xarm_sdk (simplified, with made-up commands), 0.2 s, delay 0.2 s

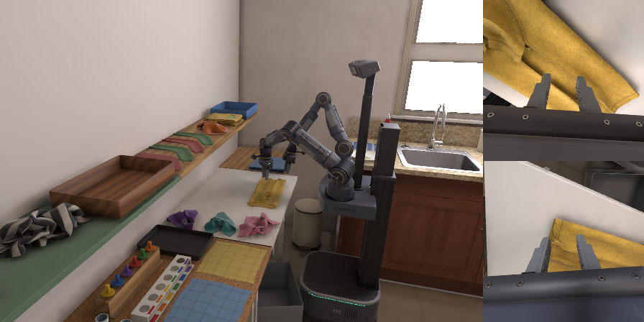R 419 -220 824, 15 8 -99, -46 89 0, 37. L 525 -49 833, -1 0 -100, 61 -79 -1, 36. Base. Camera 70 2009 1670, 27 -90 -33, -96 -29 1
right.set_servo_cartesian([418.7, -220.5, 824.0, -180.0, 9.6, -152.6])
right.set_gripper_position(282)
left.set_servo_cartesian([525.2, -48.6, 833.0, -179.6, 0.1, 37.5])
left.set_gripper_position(279)
base.move(0.0, 0.0, 0.0)

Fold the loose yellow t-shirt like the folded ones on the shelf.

right.set_servo_cartesian([426.1, -212.2, 812.0, -180.1, 11.9, -163.7])
left.set_servo_cartesian([539.2, -109.4, 817.9, -180.2, -0.1, 22.6])
base.move(0.0, 0.1, 0.0)
